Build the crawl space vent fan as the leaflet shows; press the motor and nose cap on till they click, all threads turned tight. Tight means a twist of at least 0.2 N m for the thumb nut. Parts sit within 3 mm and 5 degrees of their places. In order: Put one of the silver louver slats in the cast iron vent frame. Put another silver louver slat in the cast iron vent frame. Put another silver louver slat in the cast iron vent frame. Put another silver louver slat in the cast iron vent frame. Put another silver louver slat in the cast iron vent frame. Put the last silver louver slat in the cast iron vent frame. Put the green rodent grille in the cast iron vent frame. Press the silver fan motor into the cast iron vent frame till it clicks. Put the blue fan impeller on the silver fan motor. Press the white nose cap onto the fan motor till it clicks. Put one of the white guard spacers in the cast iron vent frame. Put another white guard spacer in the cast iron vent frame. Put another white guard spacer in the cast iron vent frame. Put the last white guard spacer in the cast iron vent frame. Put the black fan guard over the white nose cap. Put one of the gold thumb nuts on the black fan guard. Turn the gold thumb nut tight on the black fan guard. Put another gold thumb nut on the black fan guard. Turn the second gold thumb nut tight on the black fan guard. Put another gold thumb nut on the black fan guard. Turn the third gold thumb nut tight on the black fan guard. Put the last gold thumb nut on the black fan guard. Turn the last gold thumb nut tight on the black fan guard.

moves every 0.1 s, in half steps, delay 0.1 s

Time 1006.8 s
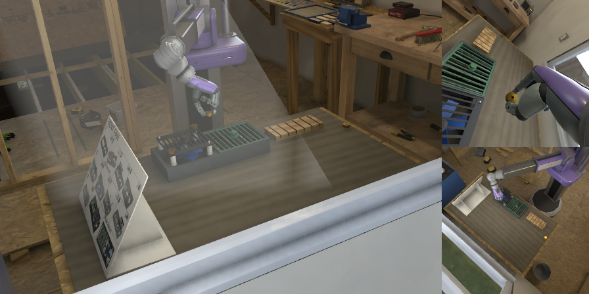C528 R478661603502599489599500517004t516528622i516563622m507533570r492528564l483531556e452610626

R494590525510488502500
R499576525509492500500
R499554525509494500500
R499534516
R499518507503498501500
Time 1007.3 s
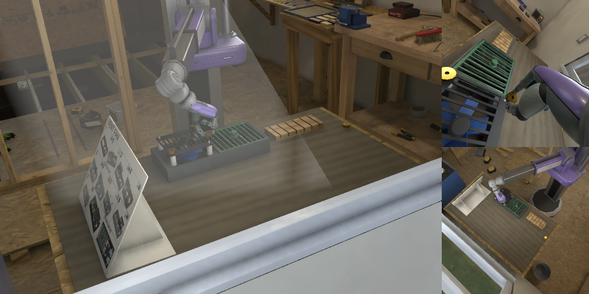C528 R476681610502600499596498526004t515529622i516563622m507533570r492528564l483531556e451629625

R501508502
R500502500
R498500501
hold
hold
hold
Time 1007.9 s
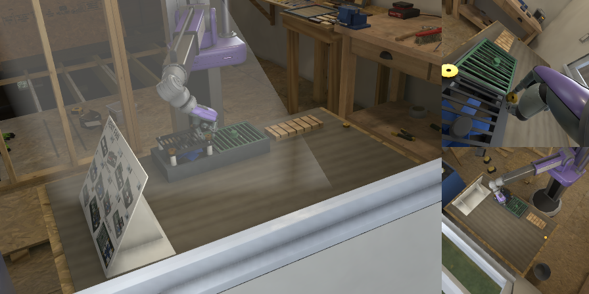C528 R476683610501600500596499527004t515529622i516563622m507533570r492528564l483531556e451632624

hold
R500496504
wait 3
R501500502
R503502501
R502504499502500499500
R500506500
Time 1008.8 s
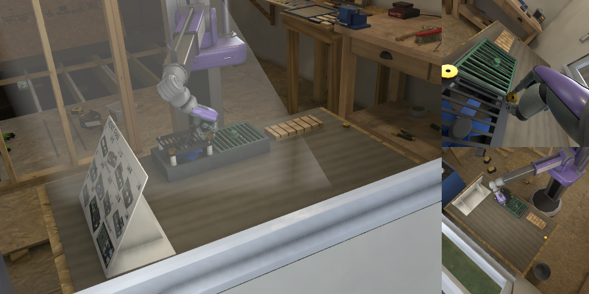C528 R476684610501600500596499527004t515529622i516563622m507533570r492528564l483531556e451632624

R500508500
R499506503
R499504503
R499498503
hold
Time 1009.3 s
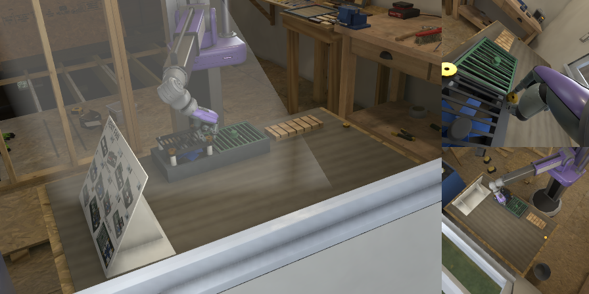C528 R476685610502600501596498527004t515529622i516563622m507533570r492528564l483531556e451634624

hold
hold
hold
hold
R500500500
